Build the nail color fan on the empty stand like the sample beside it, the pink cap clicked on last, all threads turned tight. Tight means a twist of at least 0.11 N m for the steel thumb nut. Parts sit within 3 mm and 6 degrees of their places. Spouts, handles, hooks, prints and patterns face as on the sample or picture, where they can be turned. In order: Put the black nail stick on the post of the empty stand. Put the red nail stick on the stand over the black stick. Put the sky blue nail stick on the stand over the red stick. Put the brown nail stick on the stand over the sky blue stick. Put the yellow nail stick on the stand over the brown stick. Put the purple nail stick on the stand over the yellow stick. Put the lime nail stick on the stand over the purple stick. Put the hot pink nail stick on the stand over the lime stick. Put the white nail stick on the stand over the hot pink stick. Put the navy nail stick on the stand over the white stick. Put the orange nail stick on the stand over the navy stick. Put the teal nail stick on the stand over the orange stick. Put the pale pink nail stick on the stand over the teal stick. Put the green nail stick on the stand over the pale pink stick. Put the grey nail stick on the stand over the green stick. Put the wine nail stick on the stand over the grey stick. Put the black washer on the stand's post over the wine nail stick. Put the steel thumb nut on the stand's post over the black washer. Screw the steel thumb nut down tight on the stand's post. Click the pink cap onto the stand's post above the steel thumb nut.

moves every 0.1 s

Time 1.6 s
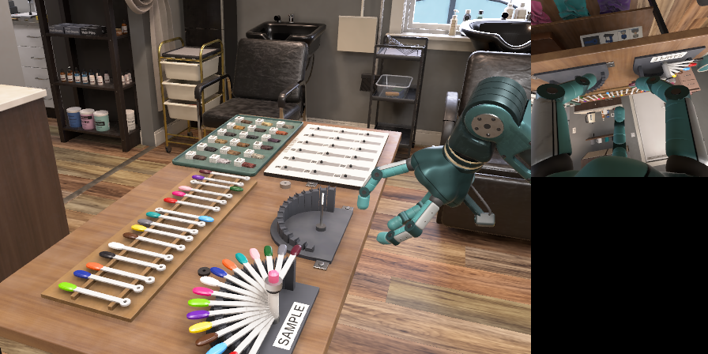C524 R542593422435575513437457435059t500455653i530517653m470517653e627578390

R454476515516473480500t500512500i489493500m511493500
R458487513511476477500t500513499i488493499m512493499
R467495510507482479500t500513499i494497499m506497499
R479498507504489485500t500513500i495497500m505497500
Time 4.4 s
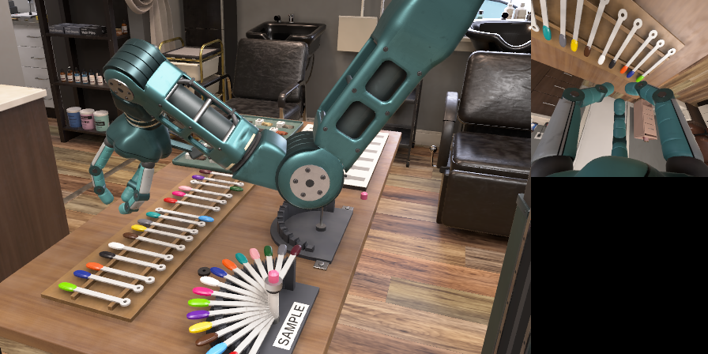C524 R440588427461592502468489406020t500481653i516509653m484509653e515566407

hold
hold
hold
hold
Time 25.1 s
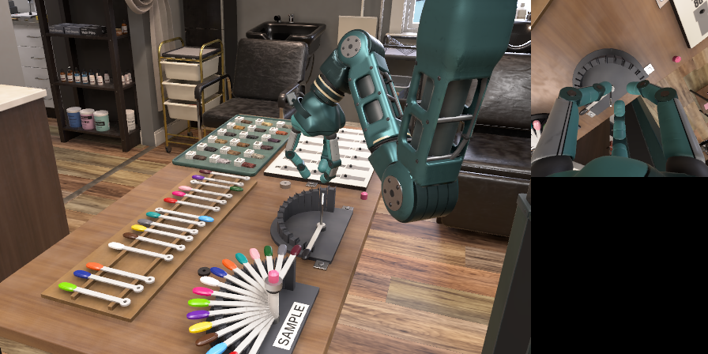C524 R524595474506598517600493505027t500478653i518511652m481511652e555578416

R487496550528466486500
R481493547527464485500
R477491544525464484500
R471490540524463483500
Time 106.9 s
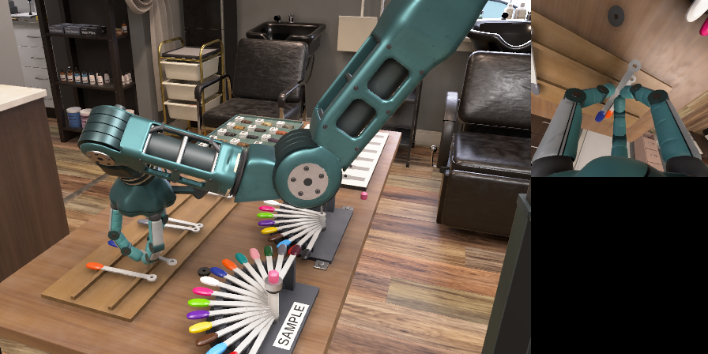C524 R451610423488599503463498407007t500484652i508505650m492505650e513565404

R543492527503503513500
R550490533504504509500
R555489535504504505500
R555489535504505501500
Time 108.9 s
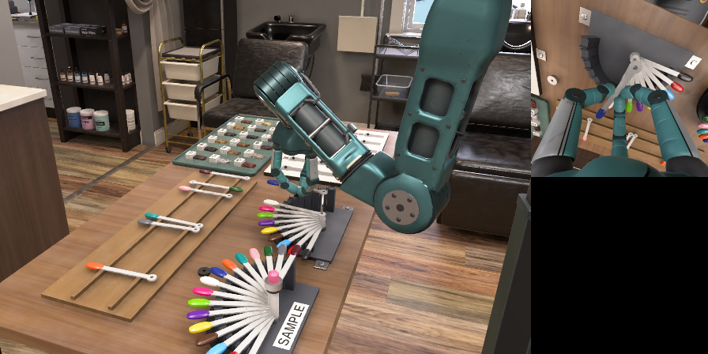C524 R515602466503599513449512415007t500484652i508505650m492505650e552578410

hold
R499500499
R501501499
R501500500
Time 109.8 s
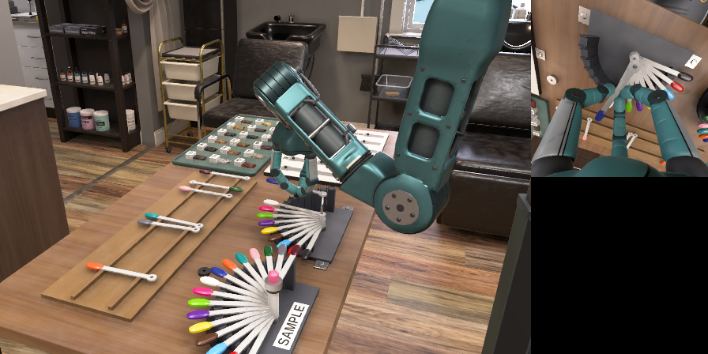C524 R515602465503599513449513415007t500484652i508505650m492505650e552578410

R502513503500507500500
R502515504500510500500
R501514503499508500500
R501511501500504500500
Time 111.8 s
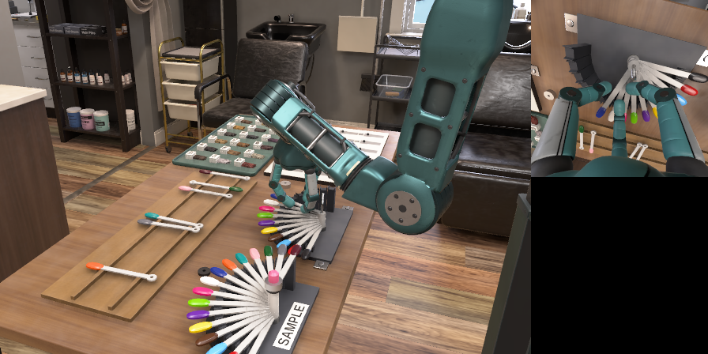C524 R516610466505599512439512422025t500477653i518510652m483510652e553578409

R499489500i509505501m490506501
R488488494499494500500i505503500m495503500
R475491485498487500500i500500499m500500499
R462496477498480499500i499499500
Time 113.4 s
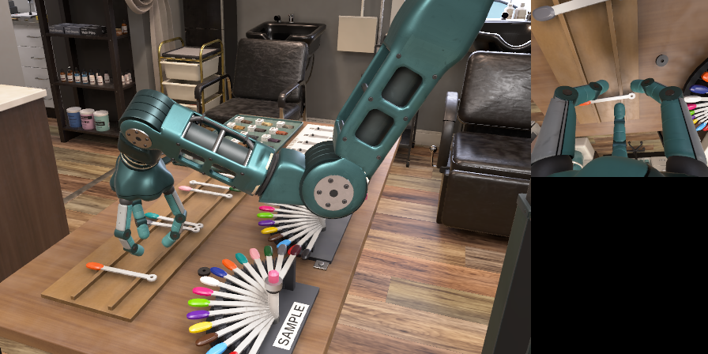C524 R448607426501600502558501418039t500473653i524514653m476514652e521570407

R473505486498486501500
R486506493499493501500
R496507498
R500505501
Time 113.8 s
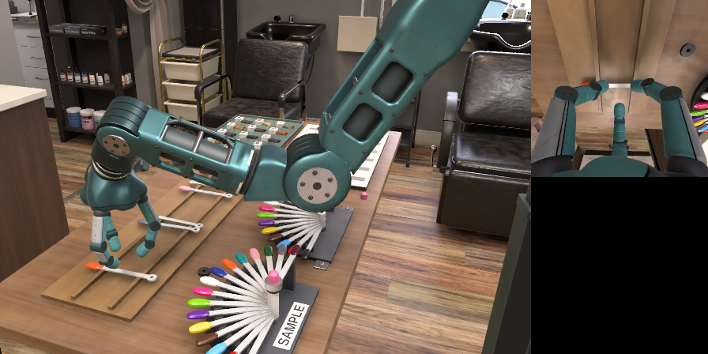C524 R440610421500600500568500427039t500473653i524514653m476514652e516567406

R500503501
hold
hold
hold
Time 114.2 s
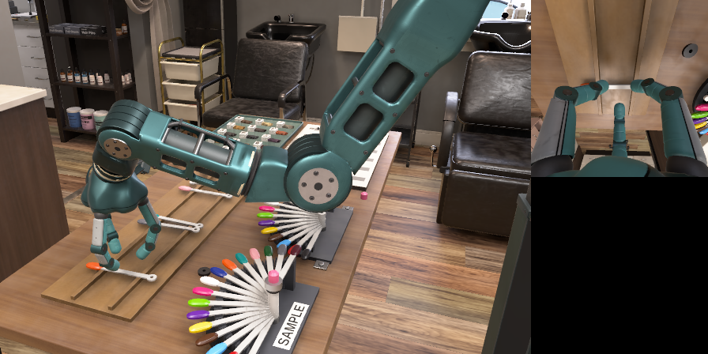C524 R440611422500600500568500426039t500473653i524514653m476514652e517567406

R501511500t500502500i498499500
R501520500500499500500t500508500i493496500m506497501
R501520500t500513500i489494500m510494501
R500513500t500511500i490494500m510494500
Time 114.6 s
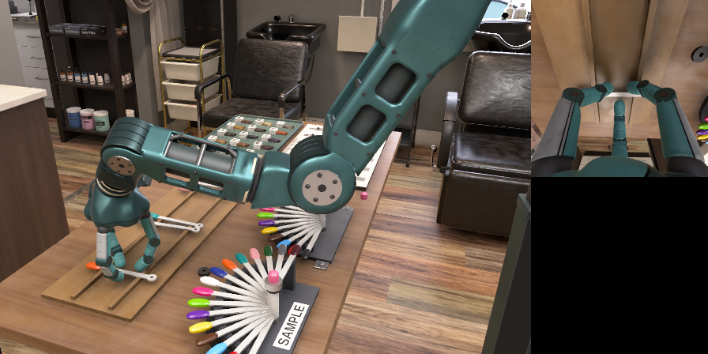C524 R440617422500600500568500427022t500483653i517510653m482510653e518568406

R500507500i495497499m506497499
R500503500t500502499i498499499m503498499
R500502500t500505498i494497497m506496497
Rt500508496i490494495m510494495
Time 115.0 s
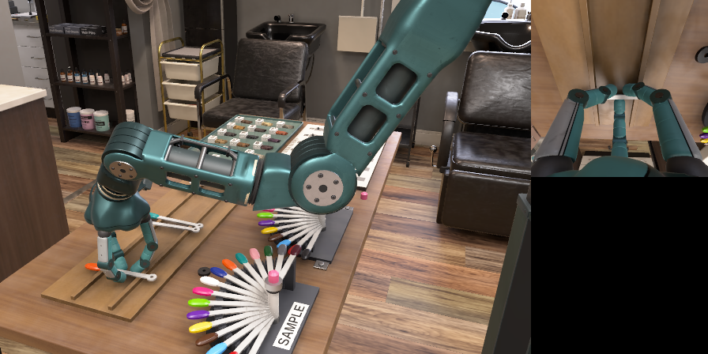C524 R440618421500600500568500427011t500487652i512507651m486508652e518568406

Rt500508496i490494495m511493494
Ri493496496
R501500501t500504498i495498498
R501495501t500504498i494497497
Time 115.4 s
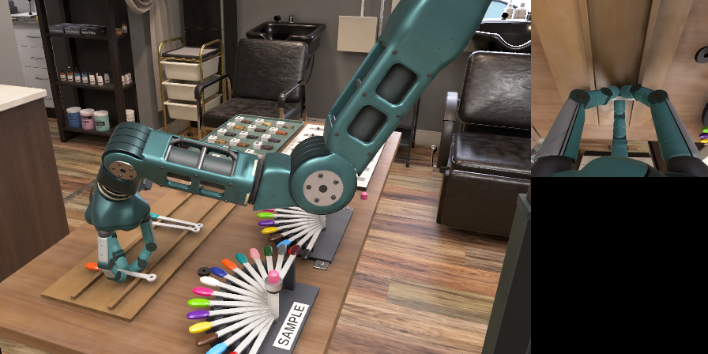C524 R441618422500600500568500427007t500490650i508505650m486508652e518568406

R502488502500501500500
R513484508500503500500m511494495
R529484517499506501500
R543487526498509501500
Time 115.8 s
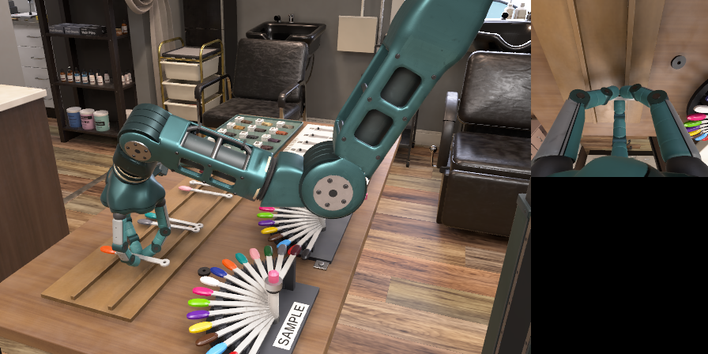C524 R448612427499600499564500423007t500490650i508505650m486508652e522570407

R551488532498511501500
R554489533498511501500t500503499i496498498m510494495
R553490533498511501500
R553490533498511500500
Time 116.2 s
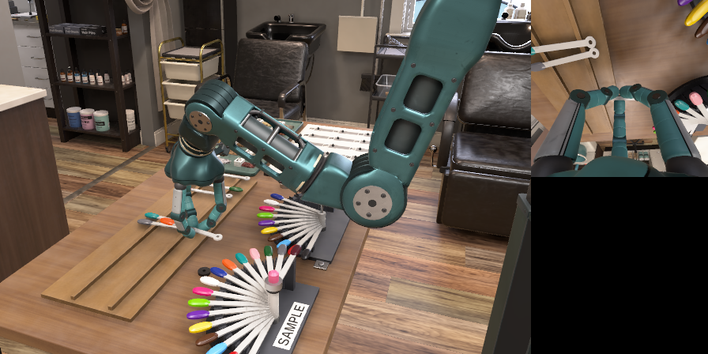C524 R471607441496600496550499414007t500490651i508505650m486508652e538576410

R553490533498511500500i497498498m509495496
R554490533498511500500t500502499
R554490533499511501500i498499499m508495496
R554489533499512501500t500501499
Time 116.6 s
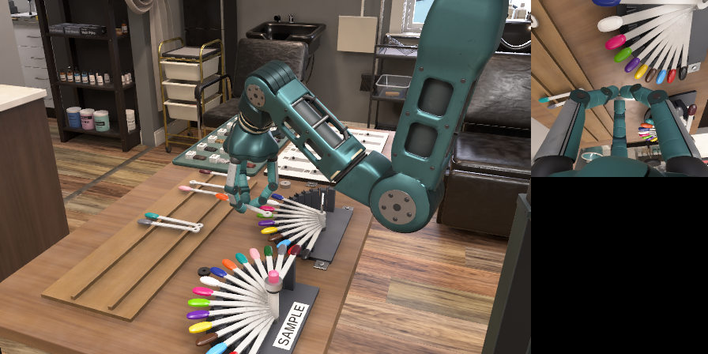C524 R493603455493600494536497407007t500490651i508505650m486508653e550578410

R553489532498512500500m507496496
R551490532498511500500i498499499
R547491530499510500500t500503499i497498498m508495496
R538493524499508500500t500504498i496497497m510494495
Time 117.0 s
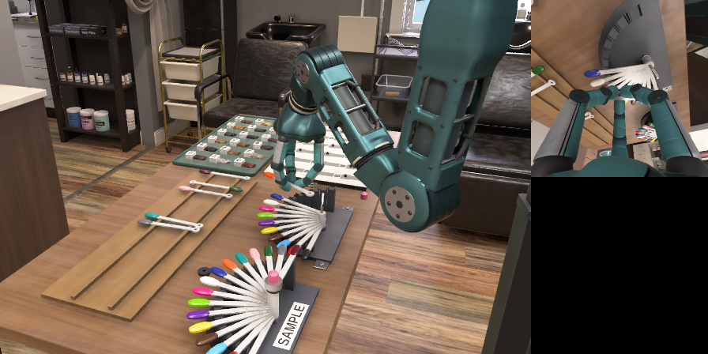C524 R514599467491599493520495402008t500490651i508505650m486508652e555578410

R526496517499505500500i495497497m511494495
R513501509
R504505503
R500505500
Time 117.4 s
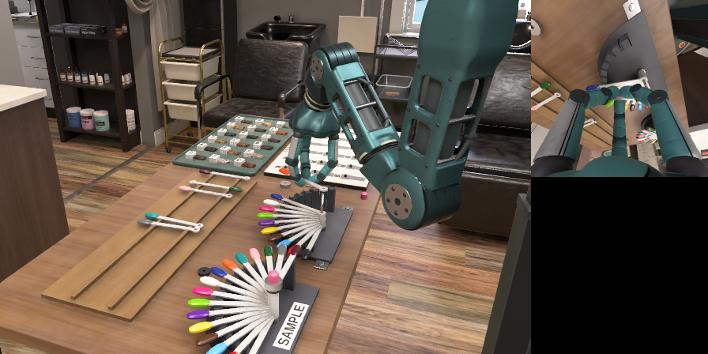C524 R519599471491599492518494402007t500490650i508505650m486508653e555578411

hold
hold
hold
R500503500501501502500
R500505500501501503500
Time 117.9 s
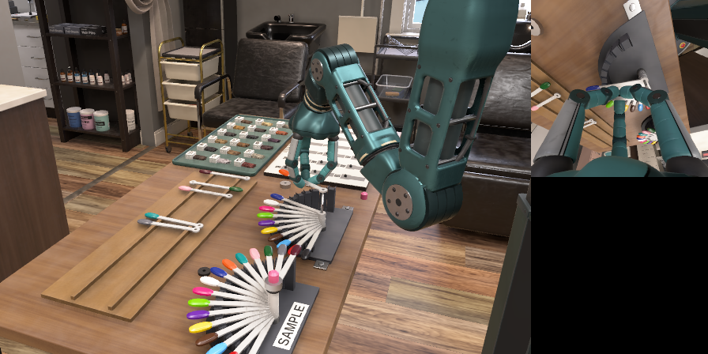C524 R519600471490599493517495402007t500490650i508505650m486508653e556578410

R500506500500501502500
R500505500
R500503501
R499501501
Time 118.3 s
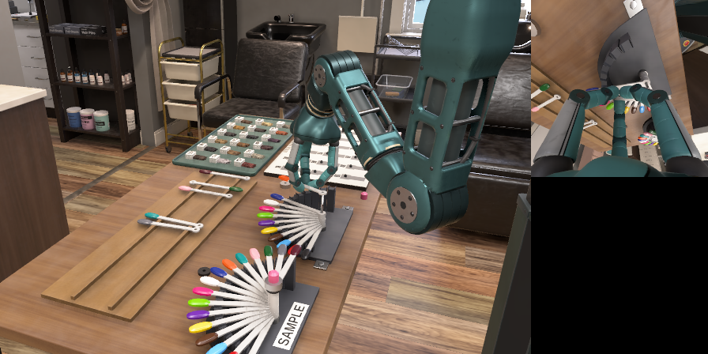C524 R519602471488599493517495402007t500490650i508505650m486508653e557579409

R499500500
R499500499
R500500499
Rt500503499m510494495
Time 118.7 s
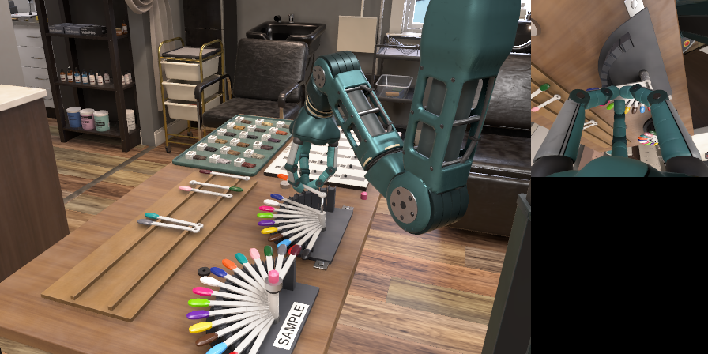C524 R519602471488599493517495402007t500491650i508505650m486508653e557579409

hold
hold
R500503500i496498498
R499507499500501501500t500502499m509495496
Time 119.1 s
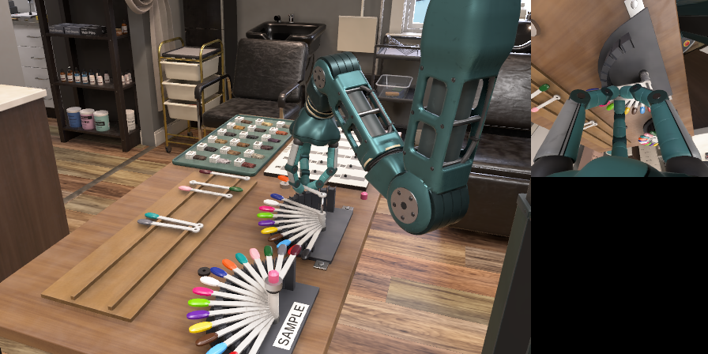C524 R519603471488599493517495402007t500491651i508505650m486508653e557579408

R500513499501502501500i497499499
R501516500501502501500
R500515500t500501499i498499499m508495496
R500510500500501500500
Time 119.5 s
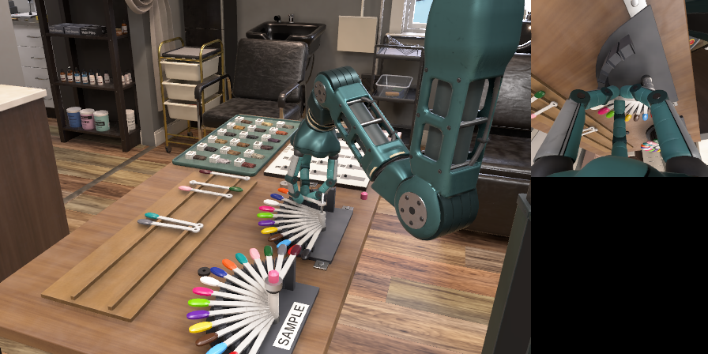C524 R519609471487599494515496401007t500490650i508505650m485508653e559579405

R500506500
hold
Rt500503499i496498497m509495495
Ri495497497m510494495
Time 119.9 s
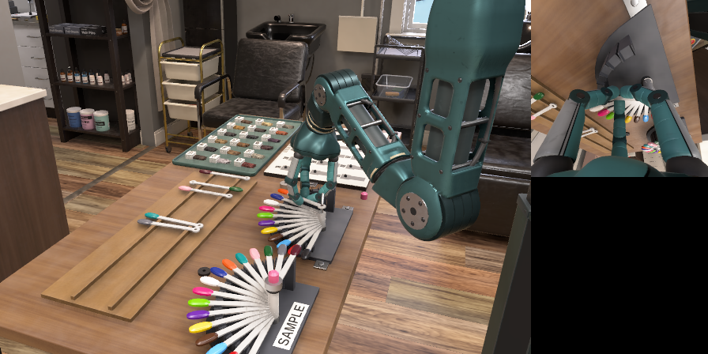C524 R519609471487599494514496401007t500491650i508505650m486508652e559579405

R500501499i496498498m508496496
R503501497t500500499i499499500m503498499
R505501495t500499500i501500500m499500500
R505501495t500498500i502501500
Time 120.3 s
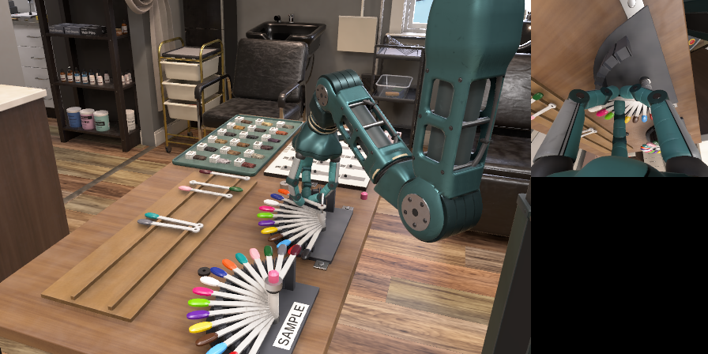C524 R520609470486599494514496401008t500490650i508505650m484509653e560579403

Rt500497500i503502500m499501500
Rt500497500i503502501m498501500
Rt500493501i507504501m495503500
Rt500492501i508505502m494503500
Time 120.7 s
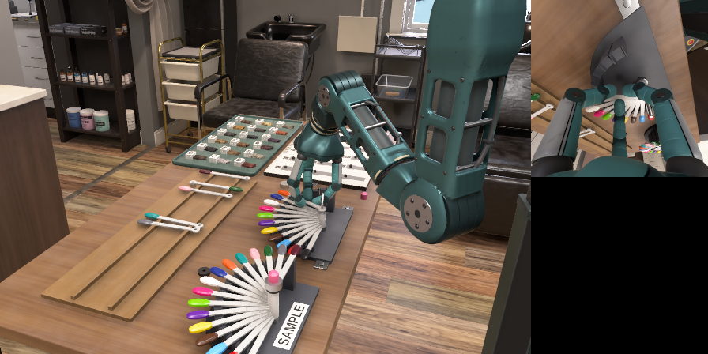C524 R521610469487599494514496401019t500484651i514508651m481511652e560579403

Rt500493501m495503500
Rt500498501i502501501m499500500
R500495499t500501501i499499501m504498500
R499489499m504498500
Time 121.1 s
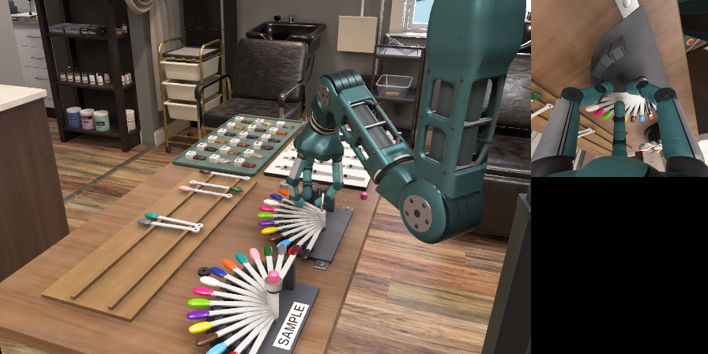C524 R521608469487599494514496401024t500481652i517510652m480511652e560579403

R487487500501497500500m504498500
R471491499501493499500t500503499i496498498m503498498
R454496498502490498500t500499500i501500500m501499500
R443500497502487497500t500499500i501500500
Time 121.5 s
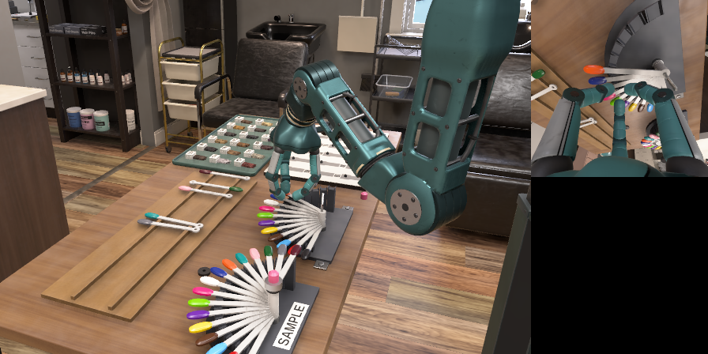C524 R507605468490599495525498403020t500482652i515509652m483510652e556579409

R438502497503486497500t500499501m500500501
R437503496503485497500
R437503496503485497500
R437502496502486498500
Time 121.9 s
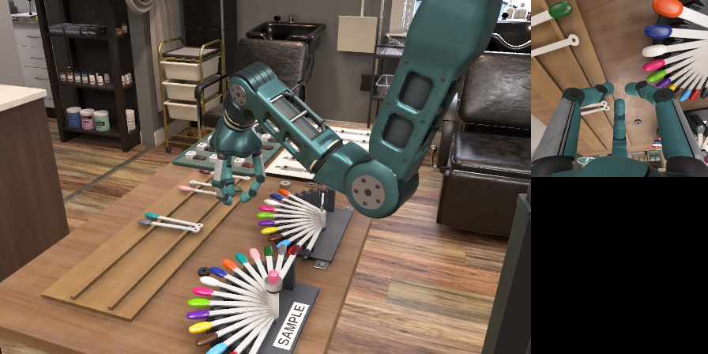C524 R480607467496600497545499411021t500481653i516509652m483510652e542576417

R439502497502486498500
R442502497502486498500
R453504497502489498500
R468505498502493499500
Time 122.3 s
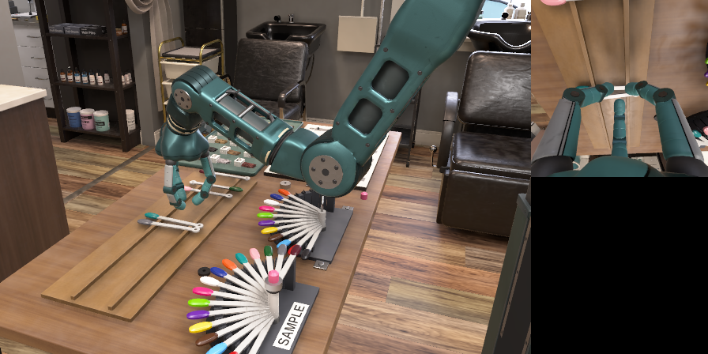C524 R458608465501600500560499420021t500481653i516509652m484510652e526570422

R483507500501496500500
R494507501
R500505500
R501502500500500501500
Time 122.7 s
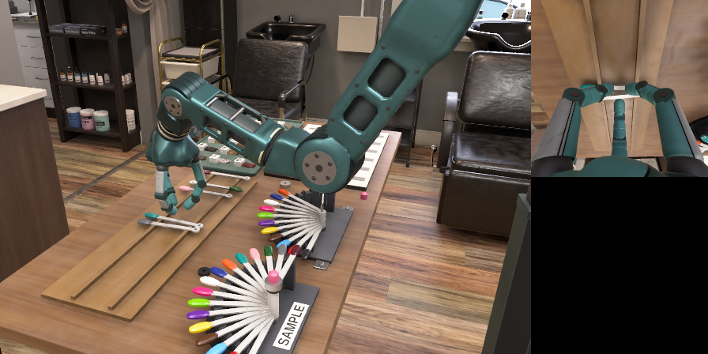C524 R455610465500600500562500421021t500481653i516509652m484510652e523569423

hold
hold
R501511500
R501521501
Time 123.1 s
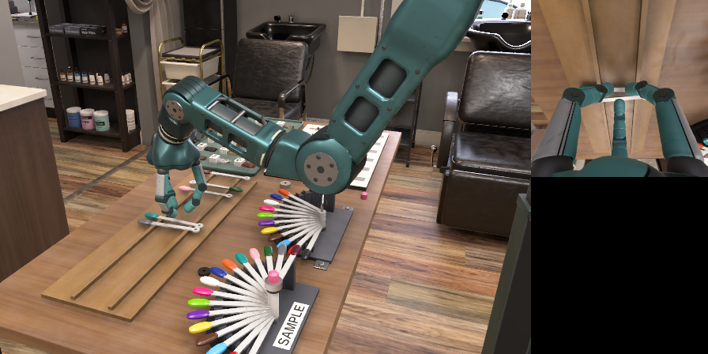C524 R455614465500600500562500421021t500481653i516509652m484510652e524569422

R501520501
R500512501
R500507500
R500504500
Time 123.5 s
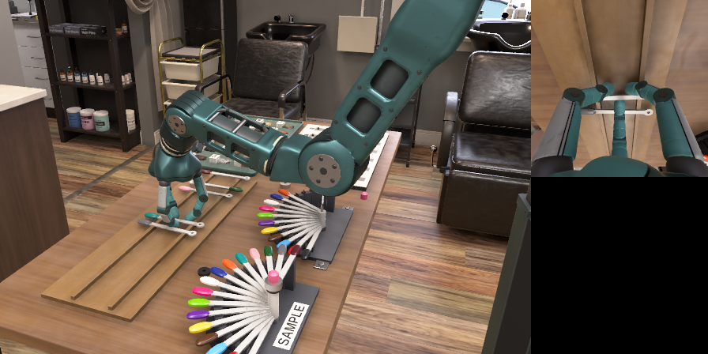C524 R455618466500600500562500421021t500482653i516509652m484510652e525570422

hold
hold
Rt500505500i497498500m504498500
hold
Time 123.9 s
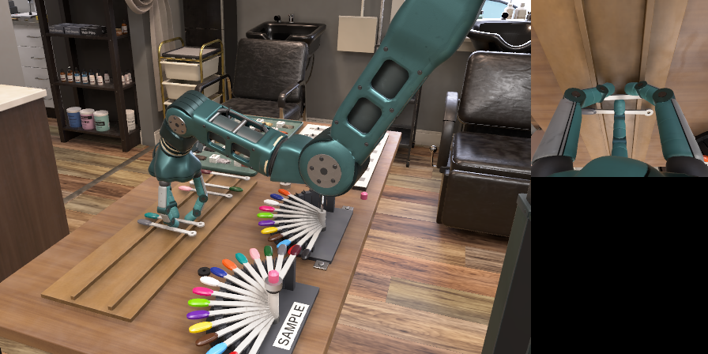C524 R455618466500600500562501421017t500484653i515509652m485509652e525570422

Ri496498500m504498500
Rt500502499i498499499m502499499
Rt500504497i495497497m506496496
Rt500507496i491495495m510494494
